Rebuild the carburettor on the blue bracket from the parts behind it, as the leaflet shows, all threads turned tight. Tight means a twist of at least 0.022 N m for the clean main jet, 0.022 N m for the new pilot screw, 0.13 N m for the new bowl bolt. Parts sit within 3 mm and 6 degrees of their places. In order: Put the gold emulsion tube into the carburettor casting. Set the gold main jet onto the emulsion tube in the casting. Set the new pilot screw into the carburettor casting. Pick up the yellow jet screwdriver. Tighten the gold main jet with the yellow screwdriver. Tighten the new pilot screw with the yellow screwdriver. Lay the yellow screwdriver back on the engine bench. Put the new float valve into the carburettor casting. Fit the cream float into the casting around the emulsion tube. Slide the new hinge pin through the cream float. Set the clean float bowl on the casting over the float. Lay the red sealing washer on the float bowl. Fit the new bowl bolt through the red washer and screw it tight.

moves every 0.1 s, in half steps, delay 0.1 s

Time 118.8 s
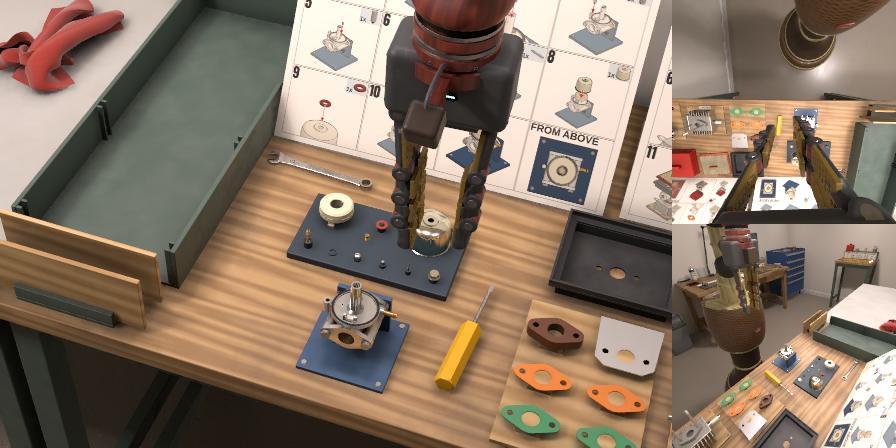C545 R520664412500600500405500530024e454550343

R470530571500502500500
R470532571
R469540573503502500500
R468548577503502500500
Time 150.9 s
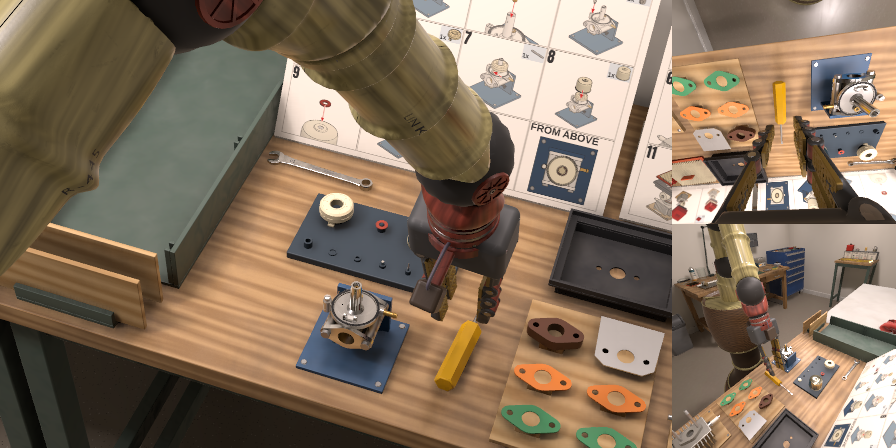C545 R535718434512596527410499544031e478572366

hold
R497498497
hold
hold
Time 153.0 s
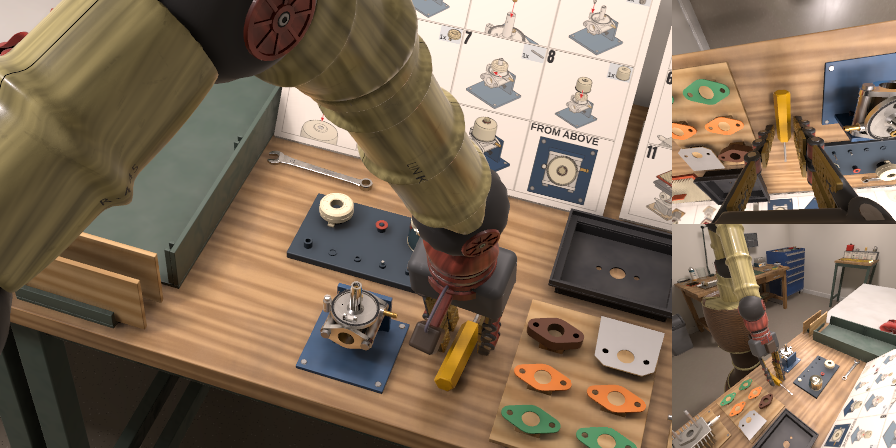C545 R535729434513595528410500544031e482579370

R498498499500500500487
hold
hold
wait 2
R497496497
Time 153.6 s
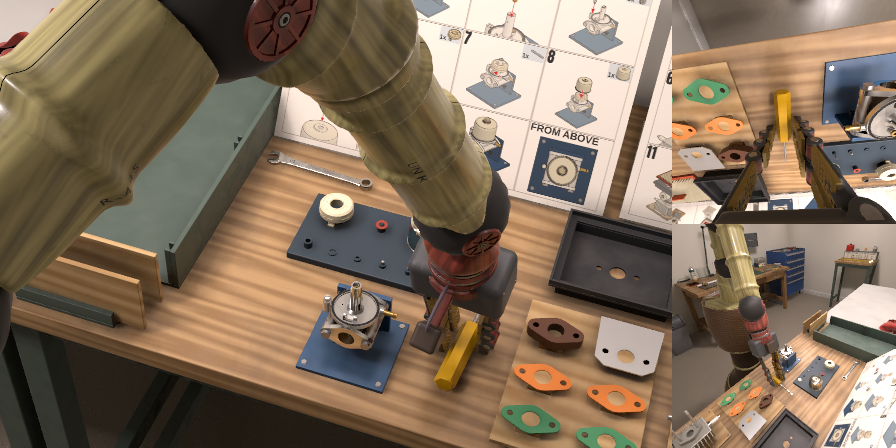C545 R536730434513595528410500544026e482579370

R497496497500500500493
hold
hold
hold
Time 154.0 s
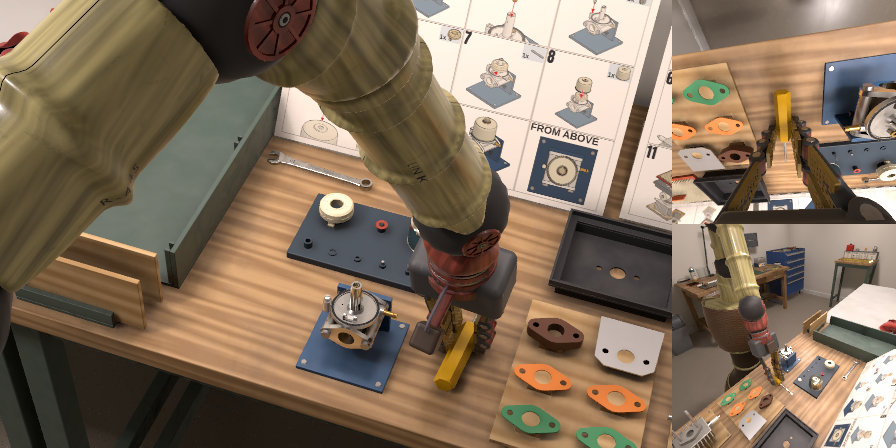C545 R535730434513595528410500544021e482579370

R498468499
R497442500497498500500
R493424502488498506500
R484432500471498513500
R487450503460496517500
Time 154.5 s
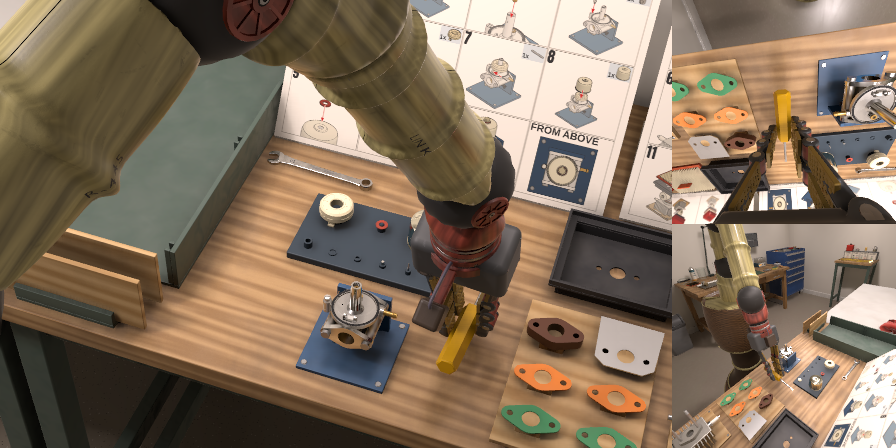C545 R535721434512596525410500543021e480574368

R487474503454496519500
R485488503451496519500
R483490502451496519500
R480488502452496521500
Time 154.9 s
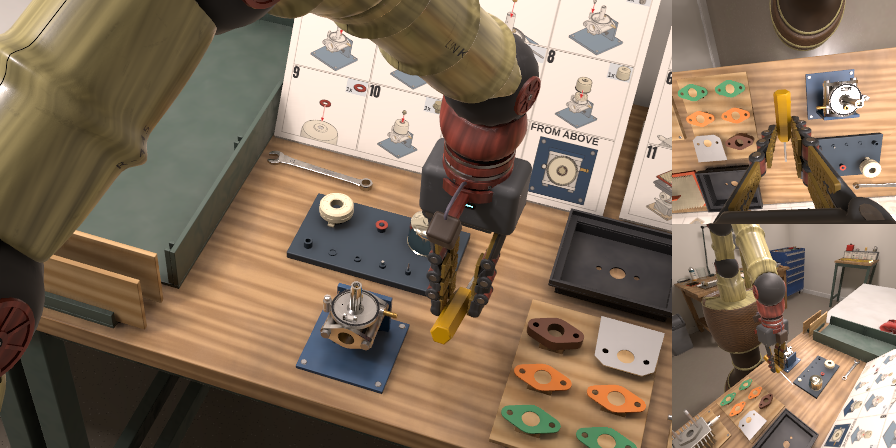C545 R532714435499600496408501540021e481576377

R479488501452496521500
R479492504454496519500
R479498506458496517500
R478510511471498513500
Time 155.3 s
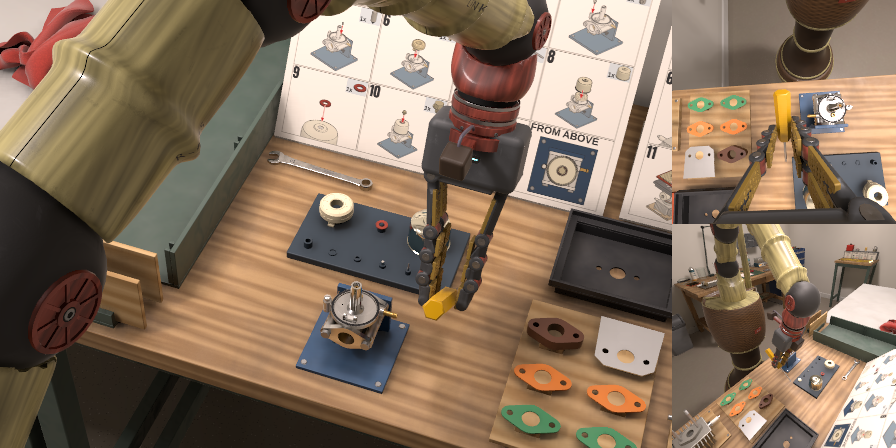C545 R529712436486592464407501537021e486589391

R478520511484498507500
R483516505
hold
hold
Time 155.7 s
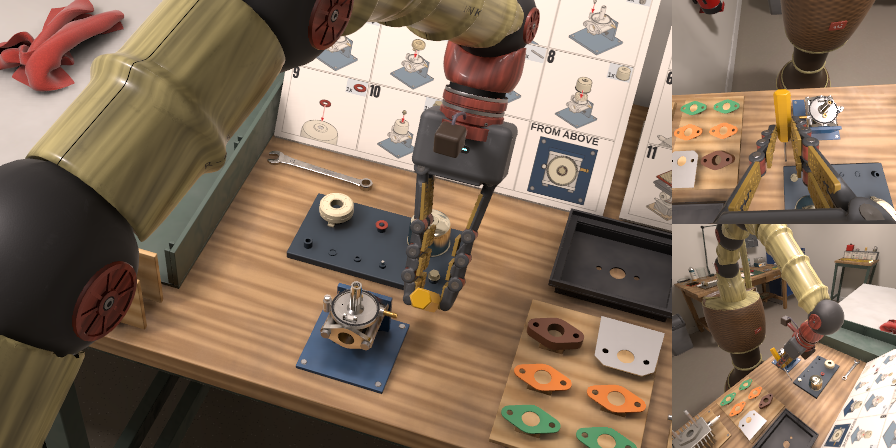C545 R526716438482585450406500535021e487600399

R498496499
hold
R501496508
R503494515504500498500
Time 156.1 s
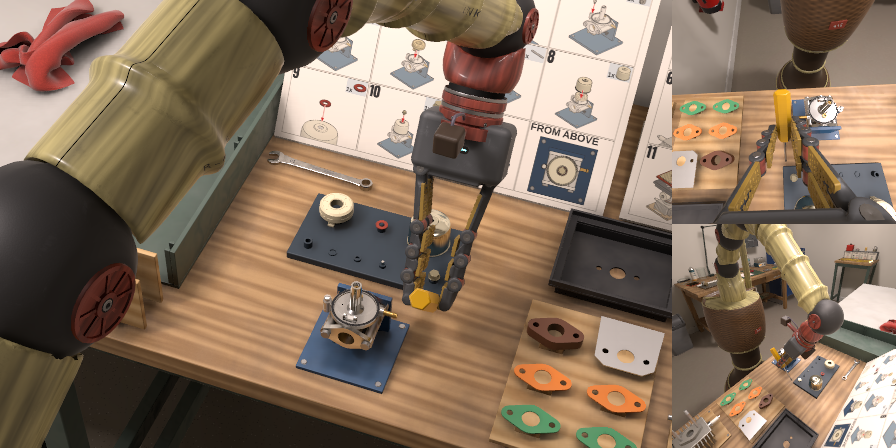C545 R526715438481585451406500535021e487600399

R505488517511500496500
R504482511519500492500
R504478511526500490500
R503478513527500489500
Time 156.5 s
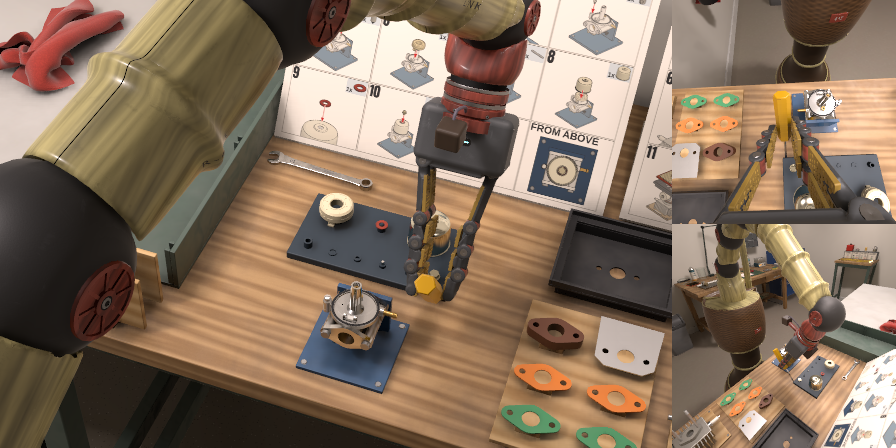C545 R527714441483588456406500535022e487597398

R503480515526500490500
R505482517526500490500
R505484517526500490500
R505486517526500490500
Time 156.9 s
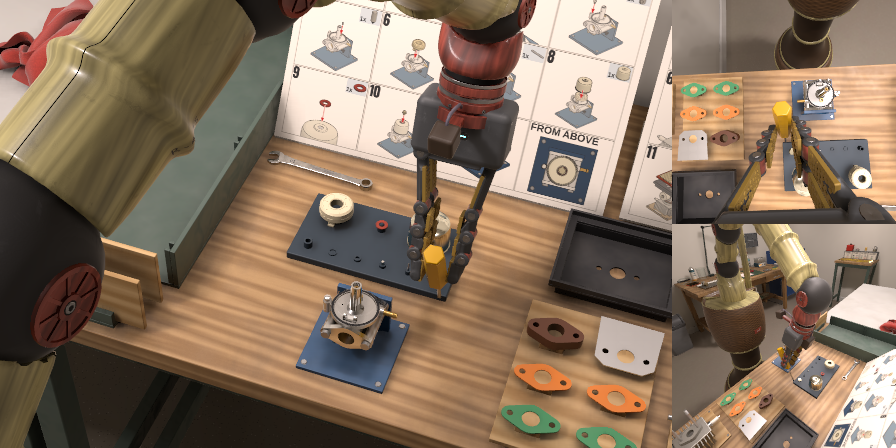C545 R528711444490596473406500535022e483588391

R505486517526500490500
R505488517526500490500
R503490515523500491500
R504492514520500491500
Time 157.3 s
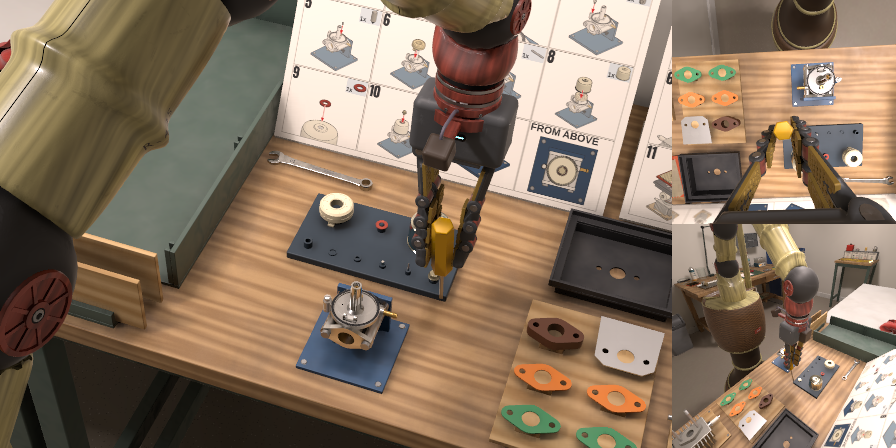C545 R529709448496599490407500536022e480580385

R502494510514500496500
hold
hold
R498496499501500498500
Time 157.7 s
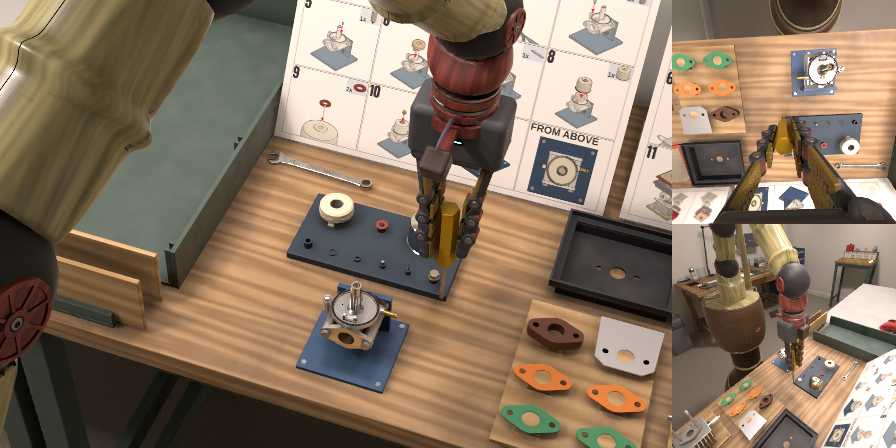C545 R530709450499600499407500536021e479578382

hold
hold
hold
hold
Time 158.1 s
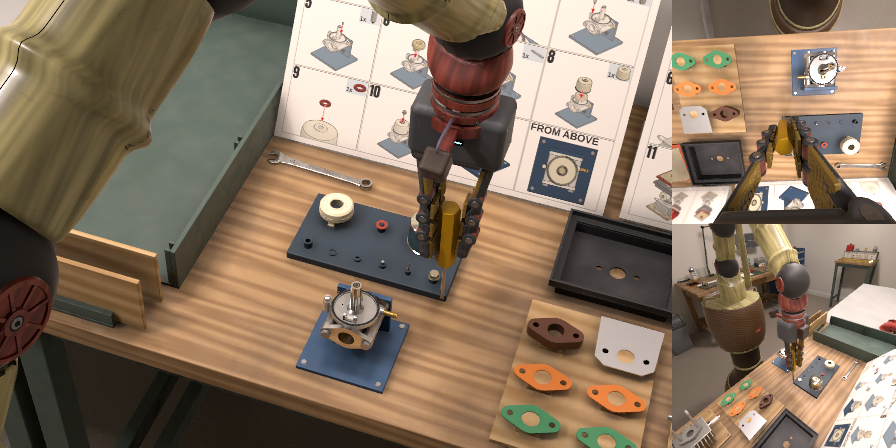C545 R530709450500600500407500536021e479578382

R497496497500500500490
hold
hold
hold
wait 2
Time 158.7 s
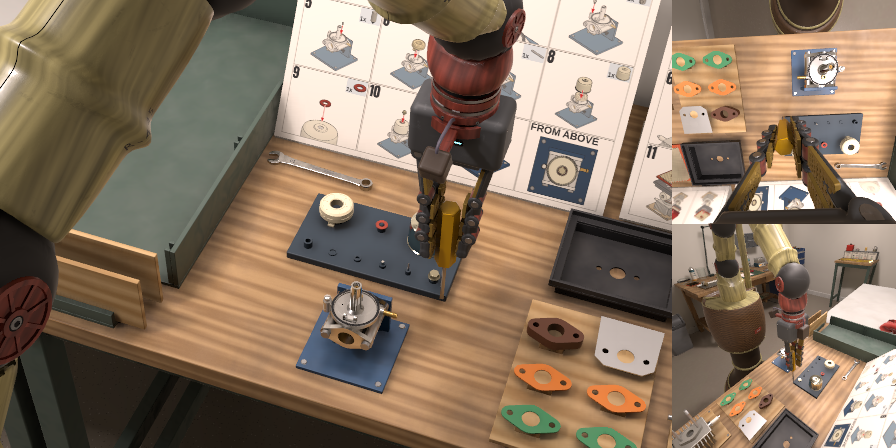C545 R530709450500600500407500536021e479578382

R494476495
R489454488
R473432483
R455428479
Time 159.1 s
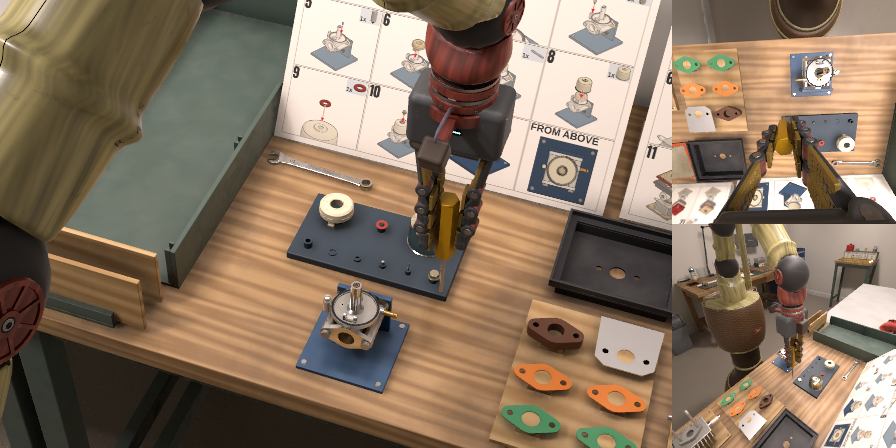C545 R529703449500600500407500536021e477575380

R442424479
R438428478
R438434478
R444444477
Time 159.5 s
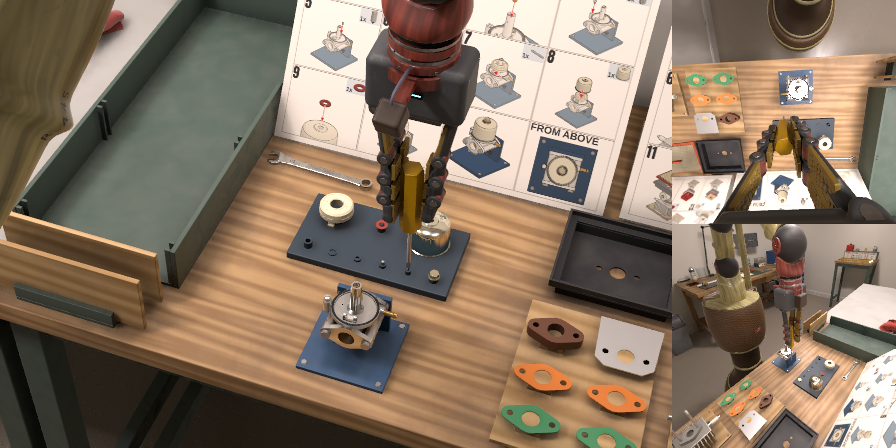C545 R518689444501600500407500536021e468565372

R451460478
R464476481
R479490488
hold
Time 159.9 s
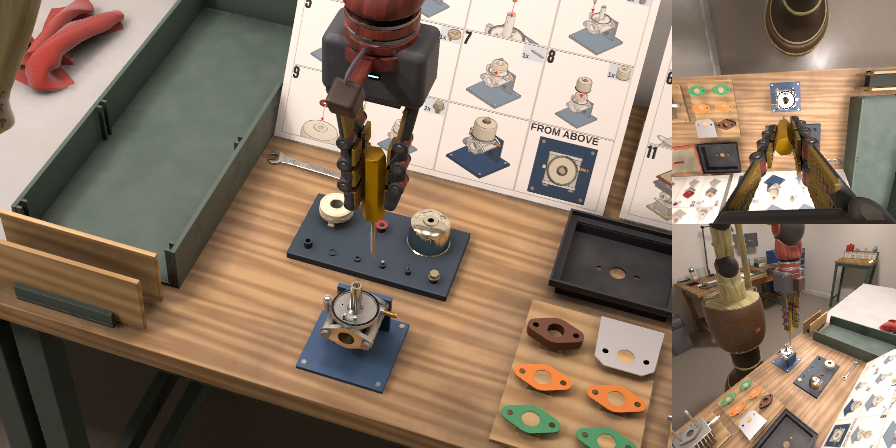C545 R509682440500600500407500536021e461559365

hold
hold
hold
hold
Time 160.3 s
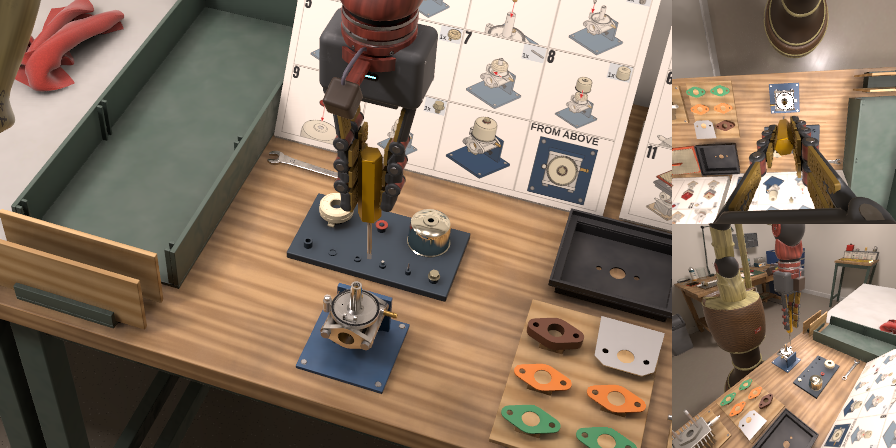C545 R509682440500600500407500536021e460559365

hold
R498496499
hold
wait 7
R498496496500482500500
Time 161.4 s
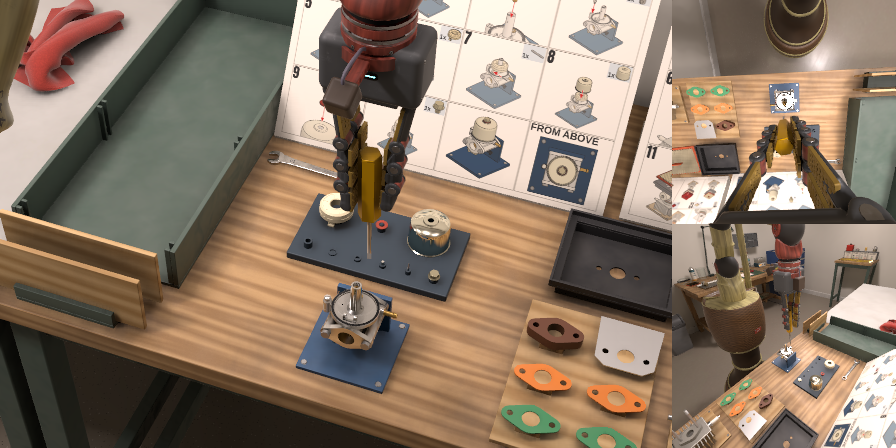C545 R509682440500600500407500536021e460559364

R496498492500462500500
R495498491500446500500
R495498491500436500500
R495498491500428500500
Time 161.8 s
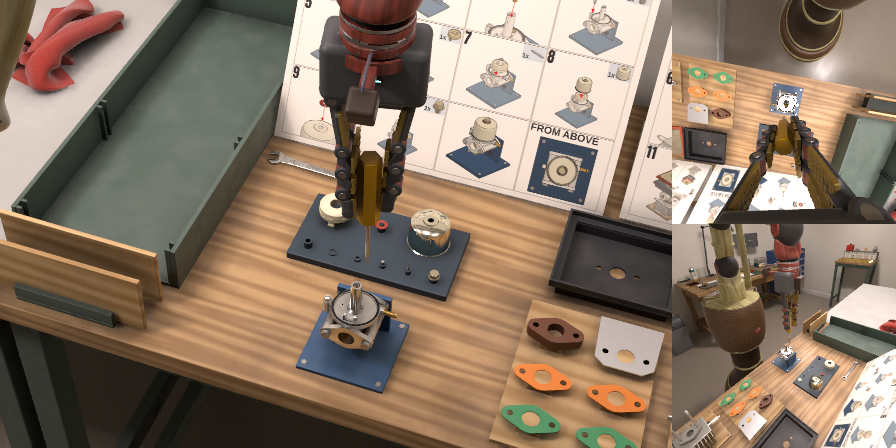C545 R508683439500600500400500508021e460558364

R496500489500422500500
R496500489500418500500
R494500488500416500500
R494500488500414500500
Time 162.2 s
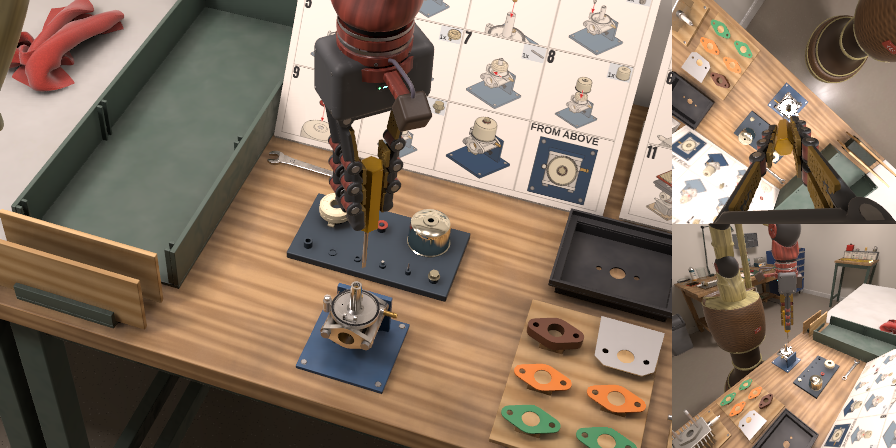C545 R508683438500600500411500454021e460558363

R494500488498414499500
R496500489498416499500
R495500491500418500500
R495498491500424500500
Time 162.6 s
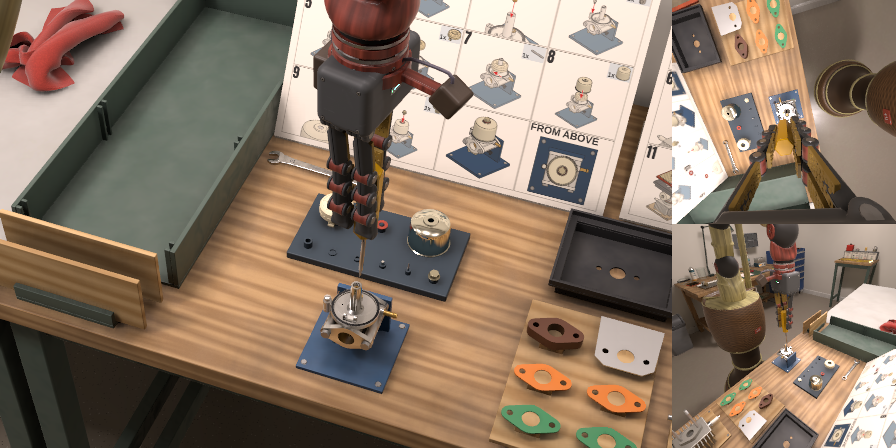C545 R507684436500600500452500412021e459557362

R495498491500432500500
R496498492500440500500
R498500493500452500500
R498498496500470500500
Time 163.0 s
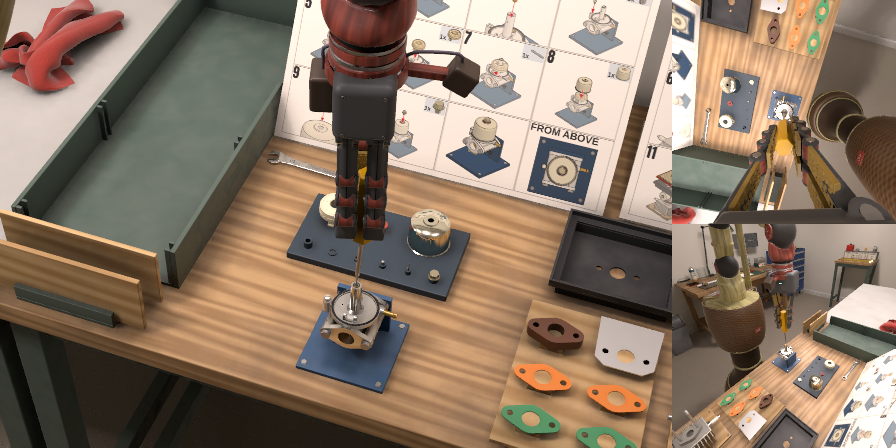C545 R506684434500600500497500400021e458557361

hold
hold
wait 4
R498498499
R498500499
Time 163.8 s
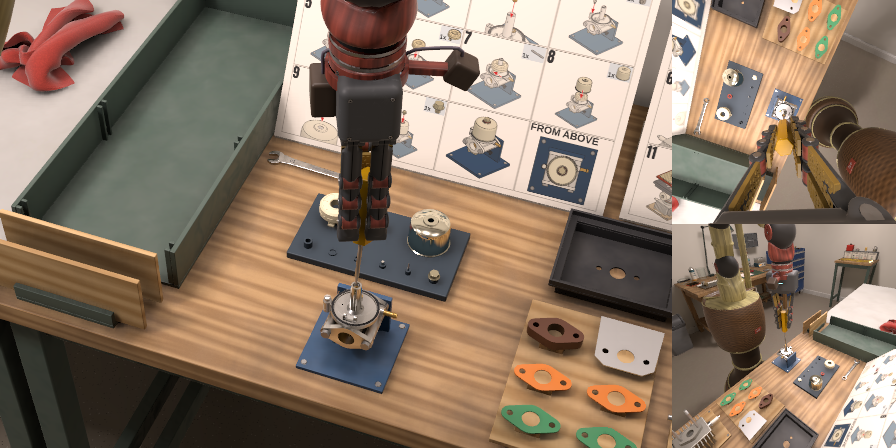C545 R506684434500600500506500400021e458557360

R498502499
R500502497
R500502497
R500502497
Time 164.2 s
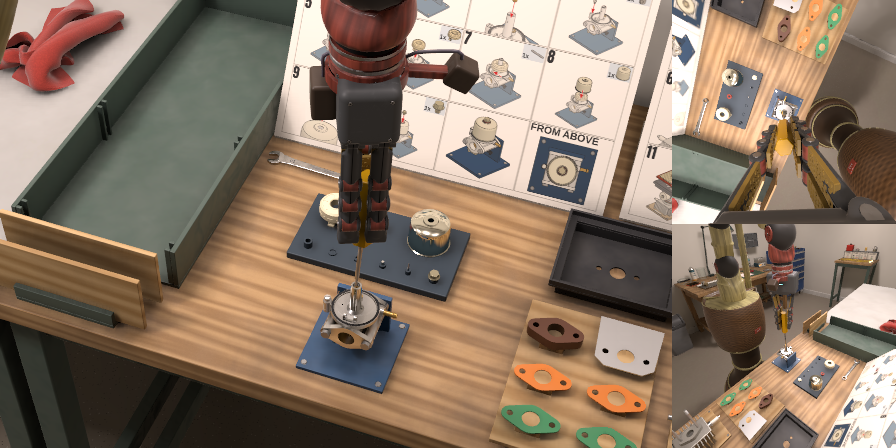C545 R506685434500600500506500400021e459557361

R498504499
R498502499
R498500499
hold
hold
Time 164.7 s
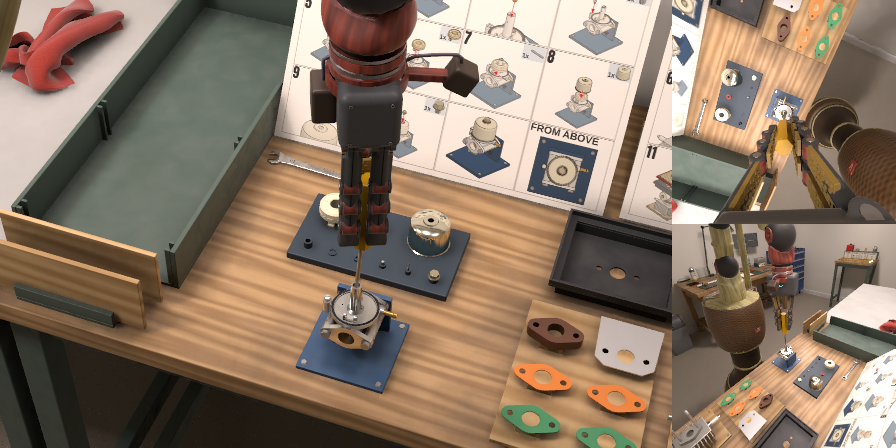C545 R506686434500600500506500400021e459558361

R498496499
R498494499500496500500
R500492500500482500500
R501494498500466500500
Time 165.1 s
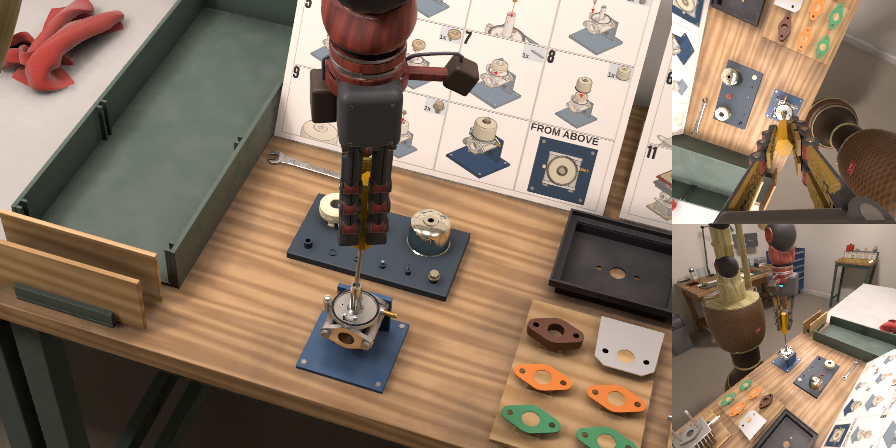C545 R506686434500600500508500400021e459558361

R501496498500458500500
R498498499500460500500
R498498499500474500500
R498500499
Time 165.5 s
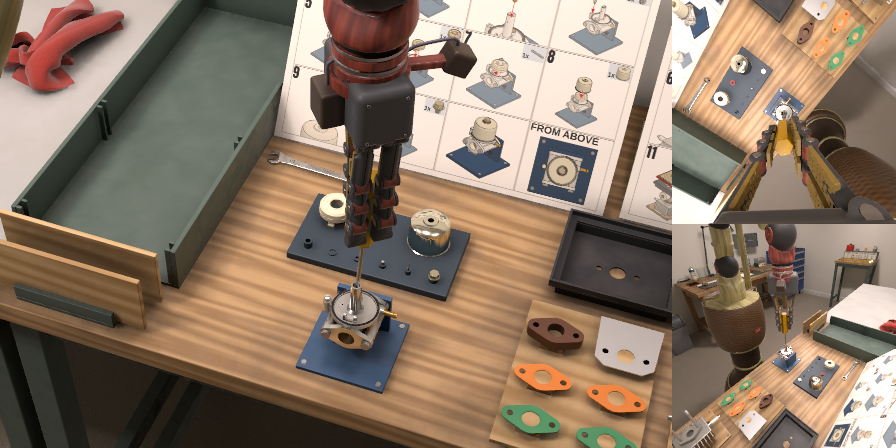C545 R507686435500600500534500406021e459558362

R497500497
hold
R495498496
R495498496
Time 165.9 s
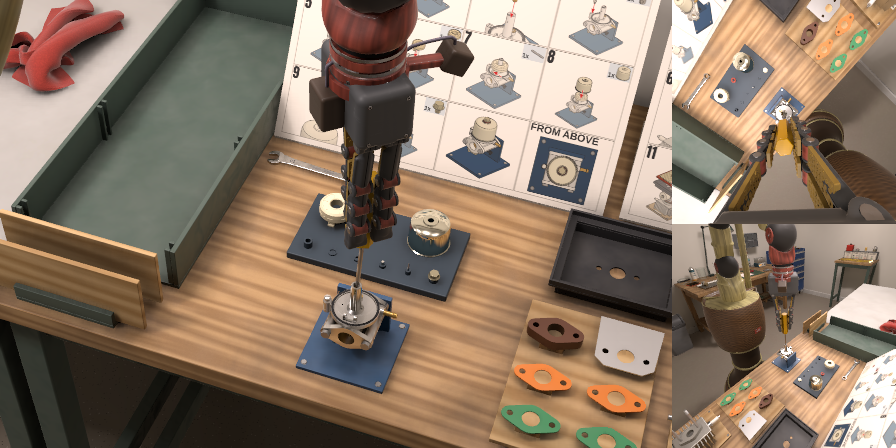C545 R506686435500600500536500407021e459558362

R495498496
hold
R495496496
hold
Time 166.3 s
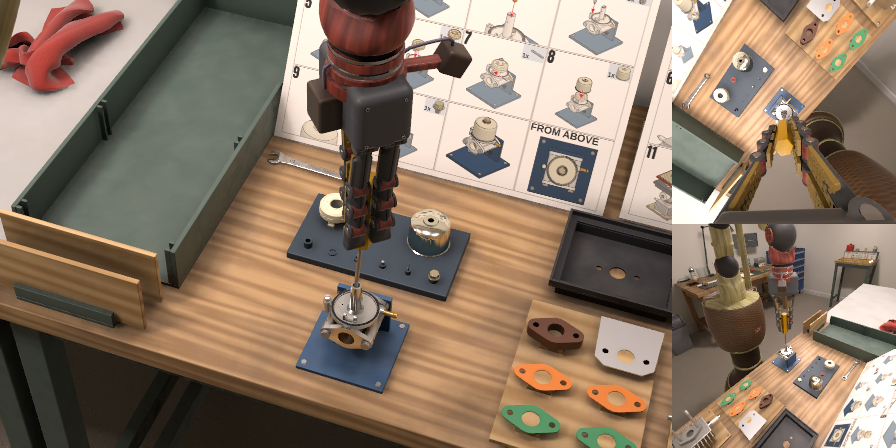C545 R506686434500600500536500407021e459558361

R497498497
R500500497
hold
R498498499
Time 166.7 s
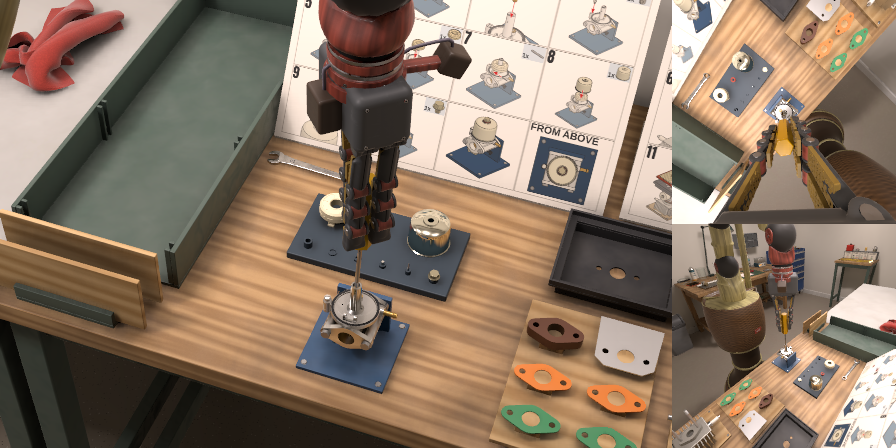C545 R506686434500600500536500407021e459558361

R498498499
hold
hold
R500498497500534500500
R500498497500570500500
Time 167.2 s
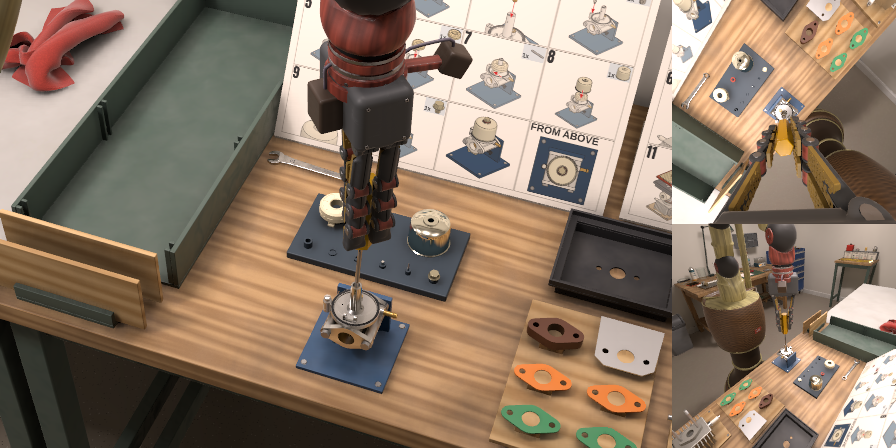C545 R506686434500600500536500407021e459558362

R498498496503600500500
R497498497501614498500
R497498497500622500500
R498498499502622501500
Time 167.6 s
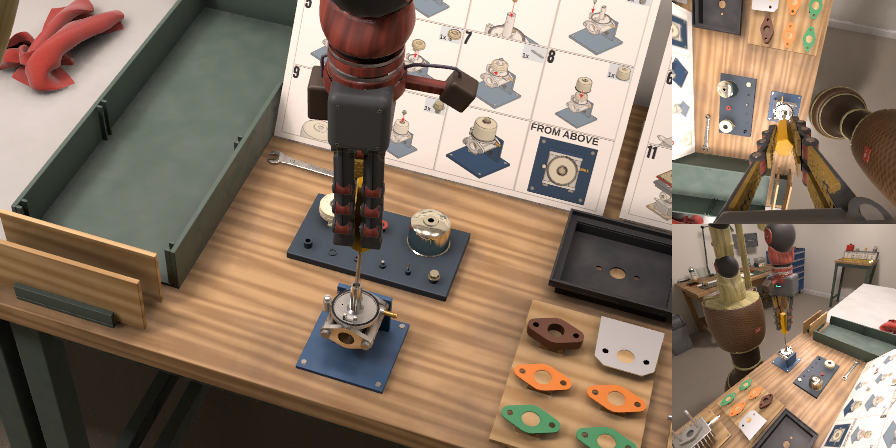C545 R506686434500600500475500403021e459558361

R498498499502622501500
R497498497502622501500
R497498497502624501500
R497498497503624500500
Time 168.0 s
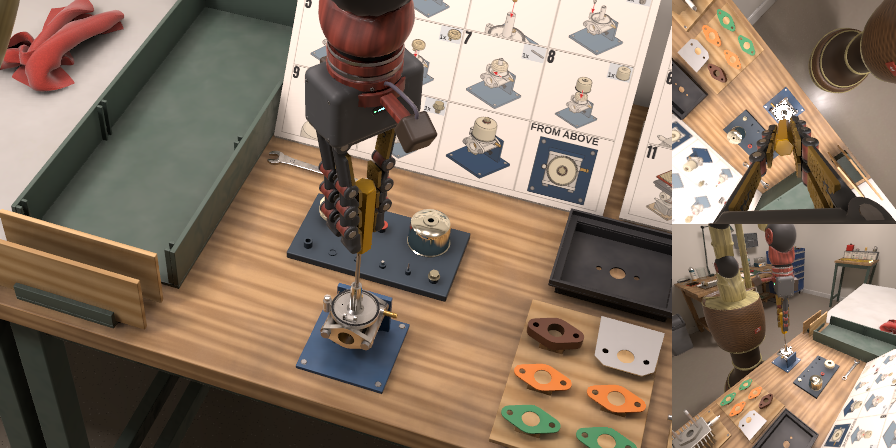C545 R506686434500600500410500456021e459558361

R497498500502624501500
R497498500500622500500
R497498500502622501500
R498498499503622500500
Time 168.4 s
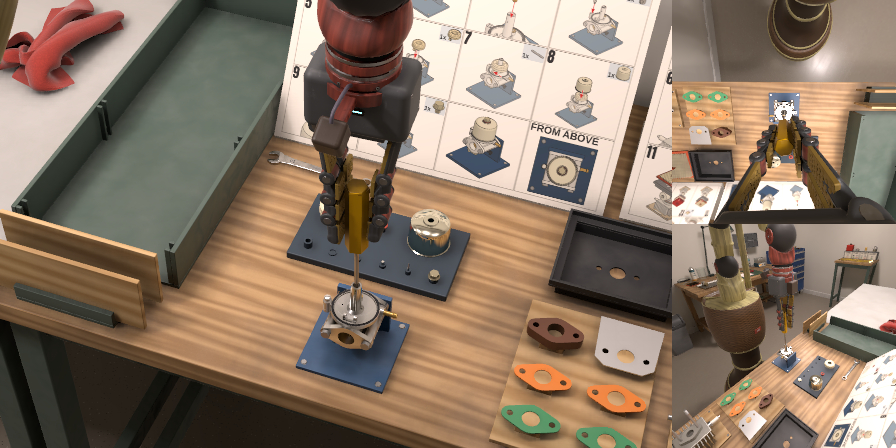C545 R506687434500600499409500540021e459558362

R498498499503624500500
R498498499503624500500
R500498500502622501500
R500498500502622501500
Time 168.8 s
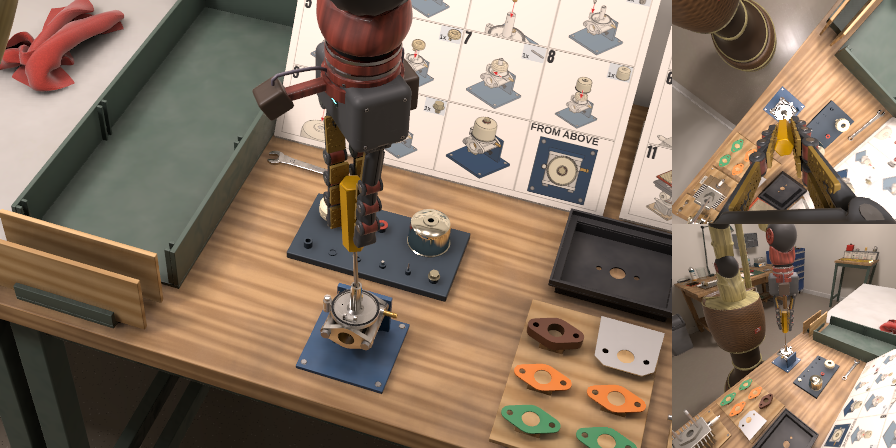C545 R506687434500600500472500596021e459558361

R500498500500622500500
R498498499501624498500
R498498499501624498500
R500498497503622500500
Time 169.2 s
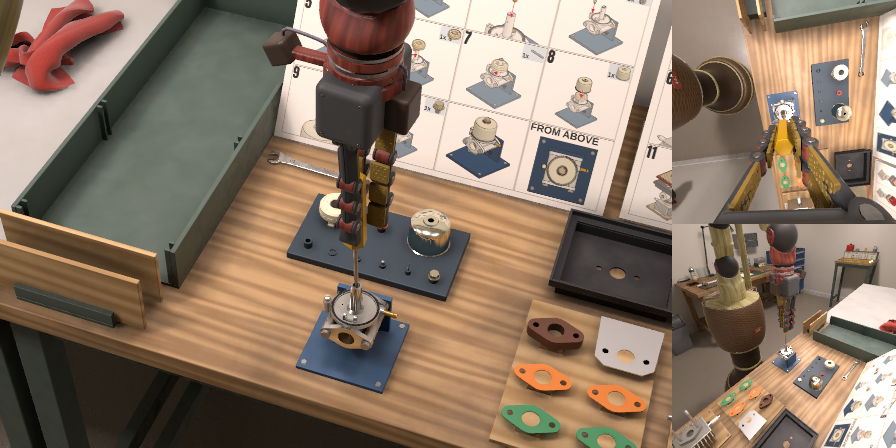C545 R506687435500600499554501584021e459558362

R500498497503622500500
R500498497503620500500
R498498499500602500500
R500498500500578500500
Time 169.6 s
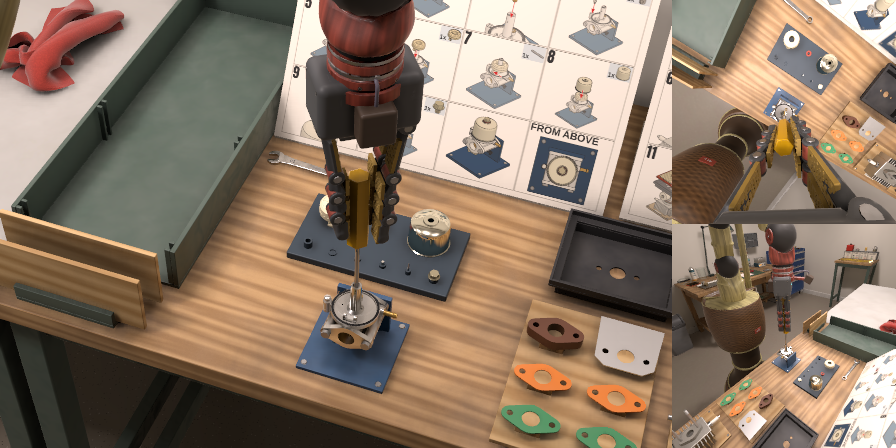C545 R506687435500600500599500514021e459558361

R500498500500544500500
hold
R498494499
R500492497500496500500
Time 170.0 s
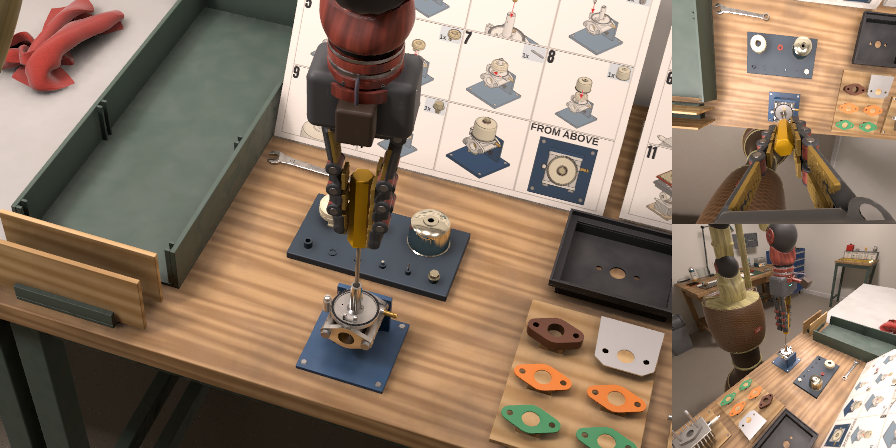C545 R506687435500600499597500478021e459558362

R498490496500478500500
R498492496500452500500
R498494496500418500500
R498496499500392500500
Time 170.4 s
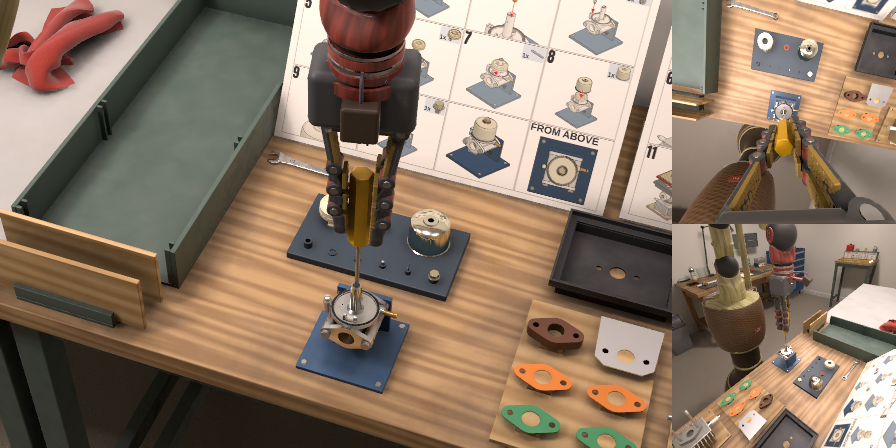C545 R506686434500600500600500493021e459558361

R498498499500378500500
R498498499500374500500
R498496499500374500500
R498496499500374500500
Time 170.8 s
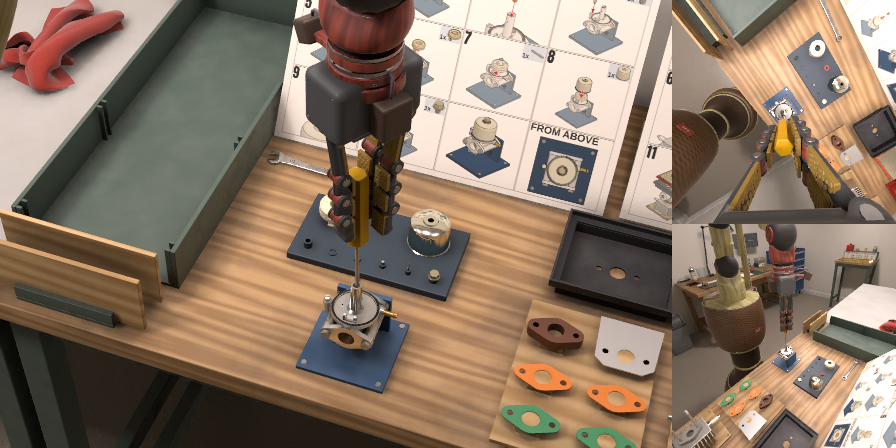C545 R506686435500600500574500568021e458558361

R498496499497374500500
R498496499498372499500
R498496499500372500500
R498496496500374500500
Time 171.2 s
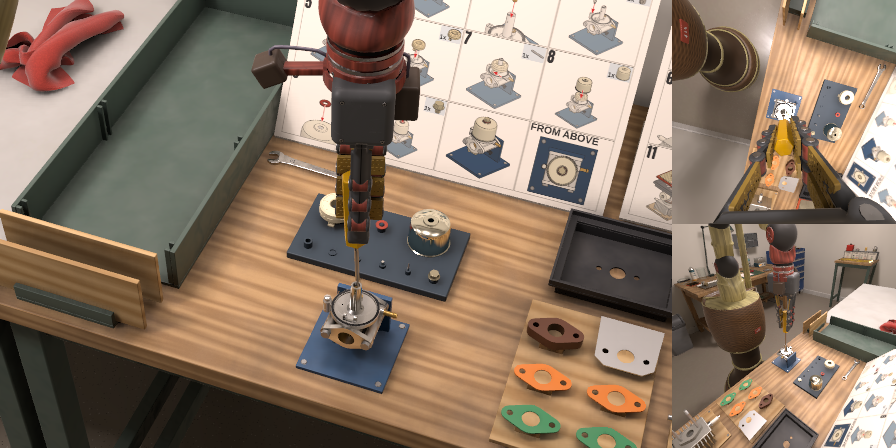C545 R506686435500600500494500600021e458558361

R497496497500374500500
R497496497498376499500
R498498499498392499500
R500500497500416500500
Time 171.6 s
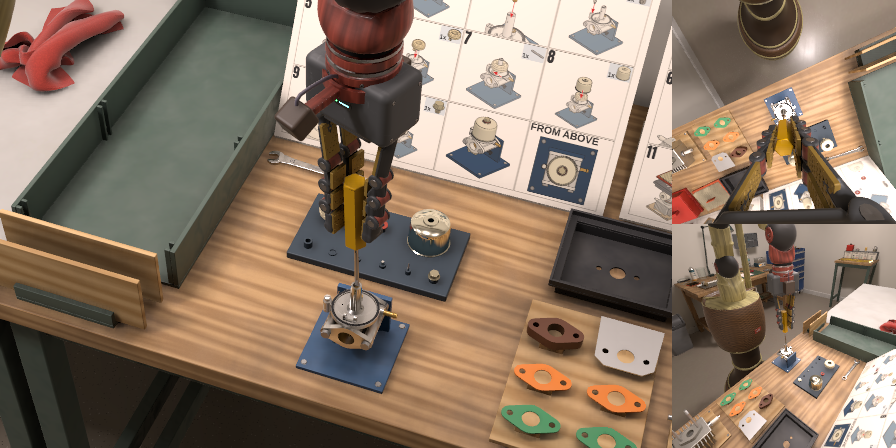C545 R506686434500600500419500558021e458558361

R500500497500442500500
R500500497500462500500
R498498499500480500500
R498498499500492500500
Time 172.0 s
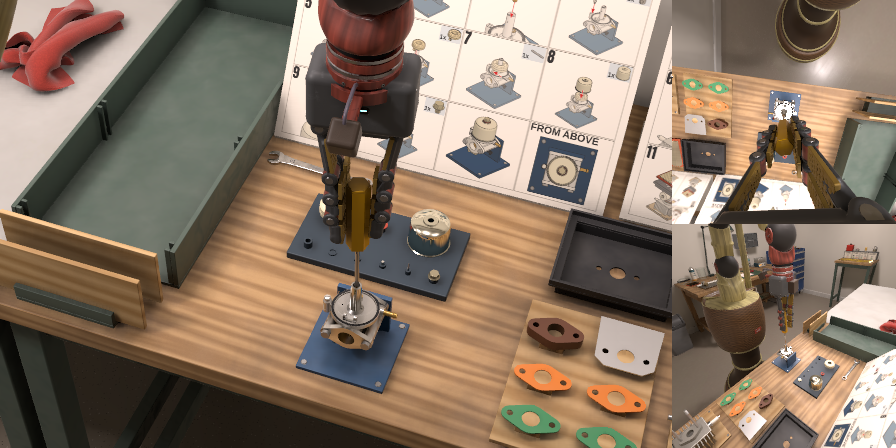C545 R506686434500600500401500516021e458558361

hold
hold
R498498496
hold
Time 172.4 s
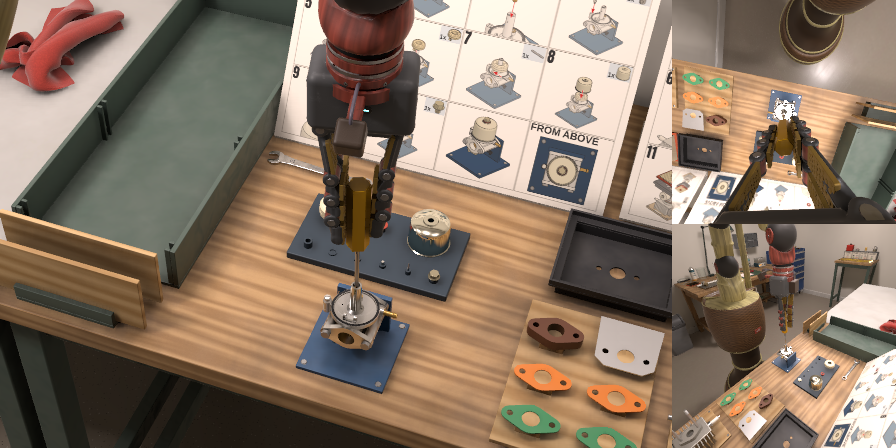C545 R506686434500600500401500512021e459558361

R498498493
hold
hold
R498498496
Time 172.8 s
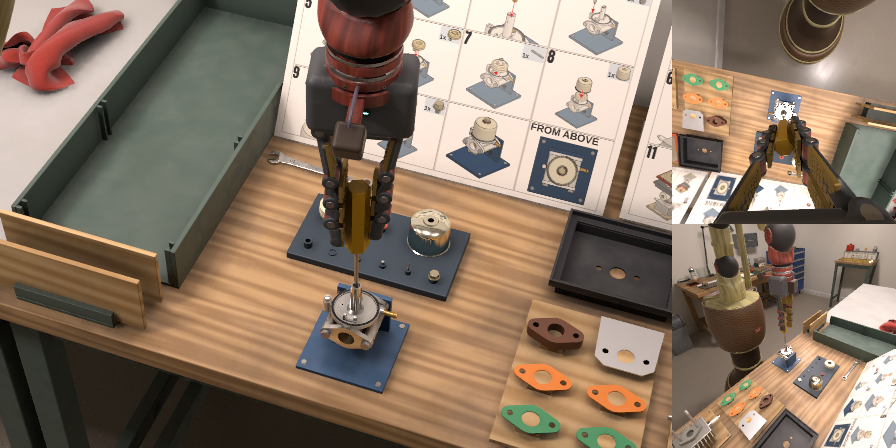C545 R506686434500600500401500512021e458558361

R499496494
R499496494
R500498497
R500500500
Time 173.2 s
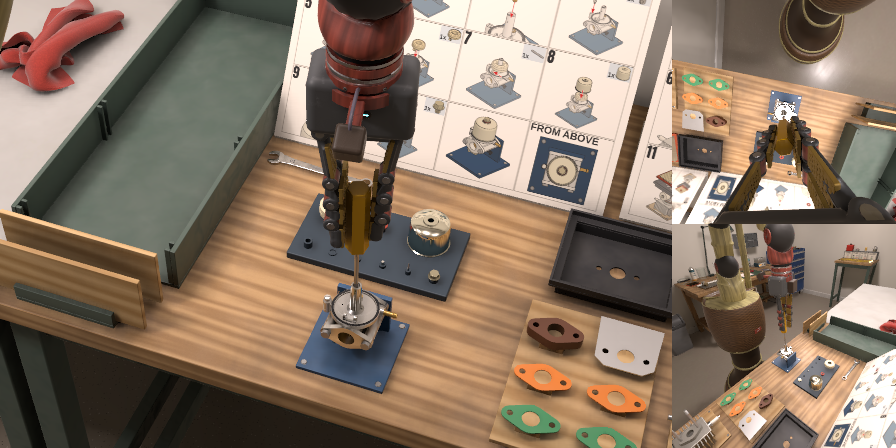C545 R506686434500600501401500512021e458558360

hold
hold
R498498499
hold
R498498499500506500500
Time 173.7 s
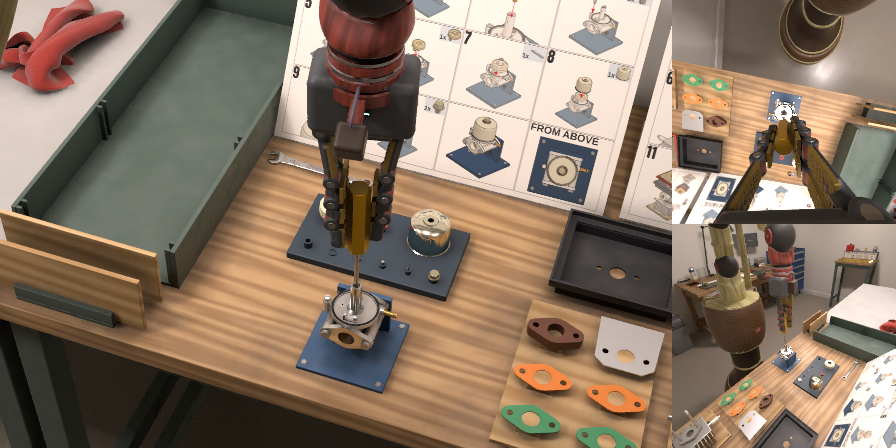C545 R506687434500600500401500512021e459558361

R498498499500534500500
R498498499500568500500
R497498500501600498500
R497498500501618498500
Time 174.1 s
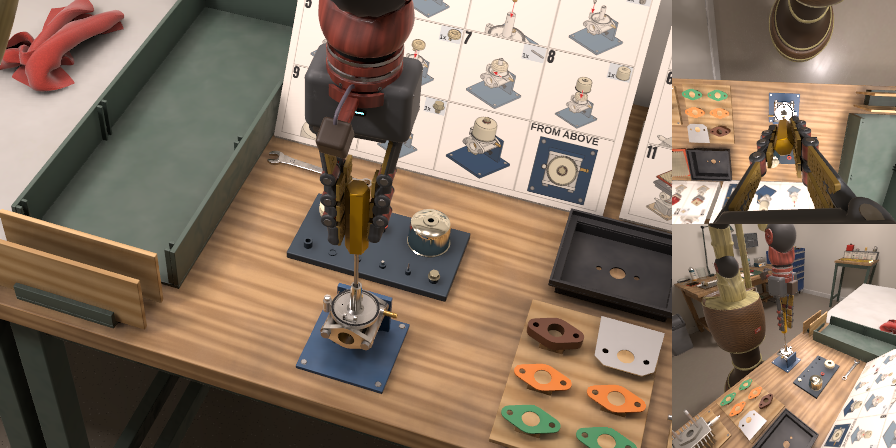C545 R506687434500600500406500535021e459558361

R497498500501626498500
R498498499503626500500
R498498499503626500500
R500498500503628500500
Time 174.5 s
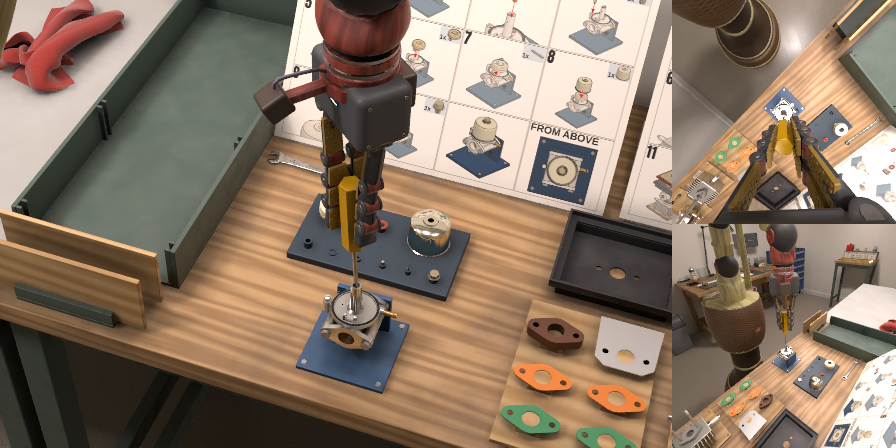C545 R505687434500600500465501594021e458558361

R500498500500628500500
R500498500500628500500
R500498500501628498500
R498498499501628498500
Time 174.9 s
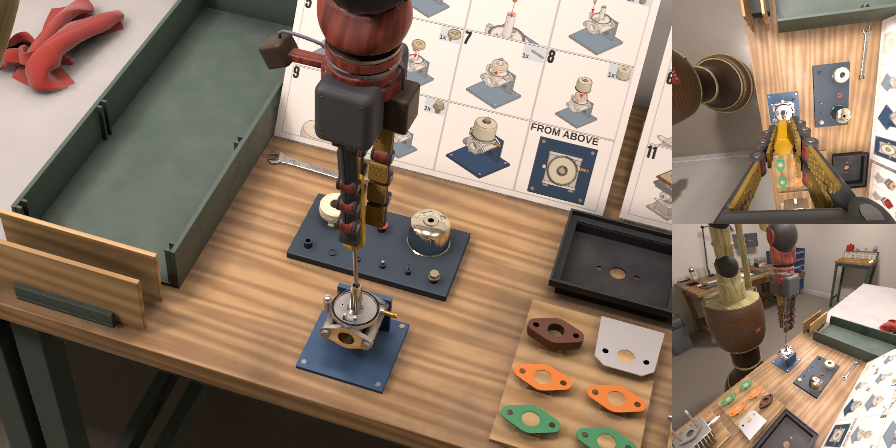C545 R506687435500600499551501586021e459559362

R501498498503626500500
R501498498502622501500
R501498498502606501500
R498498499500580500500
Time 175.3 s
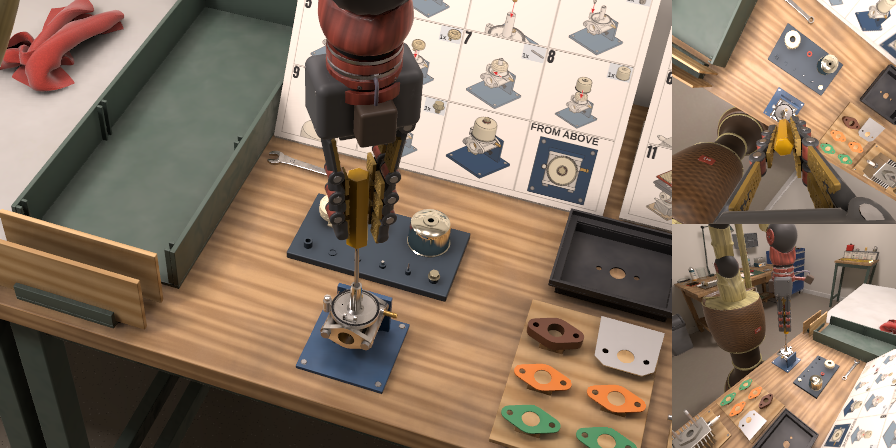C545 R506687435500600500599500515021e459559362

R498498499501546498500
hold
R498494499
R498492499500496500500
